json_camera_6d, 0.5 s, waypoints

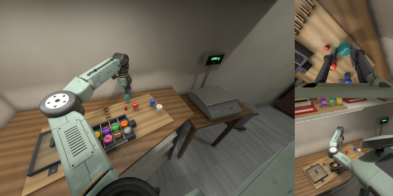R -150 -28 715, 0 77 64, 28 -62 74, 37. Base. Camera 1354, 0 -77 -64
{"arm": {"position": [-0.150, -0.028, 0.715], "rotation": [-0.961, -0.180, 0.212, 0.278, -0.615, 0.738], "gripper": 0.037}, "base": [0.000, 0.000, 0.000]}

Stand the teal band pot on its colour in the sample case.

{"arm": {"position": [-0.183, -0.033, 0.627], "rotation": [-0.960, -0.179, 0.213, 0.278, -0.614, 0.739], "gripper": 0.034}, "base": [0.000, 0.000, 0.000]}
